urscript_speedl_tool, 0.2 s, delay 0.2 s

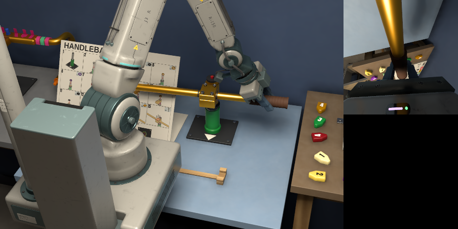R 231 894 1147, 54 83 8, 25 -26 93, 31. Base. Camera 1860, -4 63 78, 100 6 0

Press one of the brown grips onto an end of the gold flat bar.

speedl(in_tool([0.000, 0.000, 0.000, 0.00, 0.00, 0.00]), a=5)
rq_move(135)
set_base([0.000, 0.000, 0.00])
